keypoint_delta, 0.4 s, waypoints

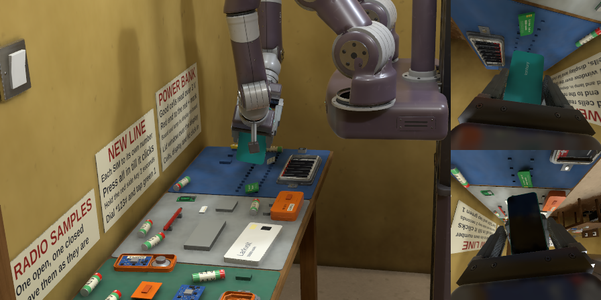R 44 569 1809, -23 66 -72, 97 18 -14, 86. L 35 591 1777, -2 70 71, -97 -18 15, 72. Base. Camera 729, -2 33 94, 100 6 0

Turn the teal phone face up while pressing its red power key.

R500500500519503497478496502 L500500500506500499494498501 B500500500
